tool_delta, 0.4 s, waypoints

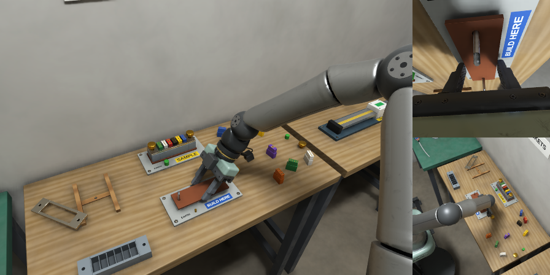R 4 600 498, -50 82 -27, 48 1 -88, 53. Camera 632, 2 64 77, 100 -3 0

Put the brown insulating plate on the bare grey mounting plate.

R505500507500500500490
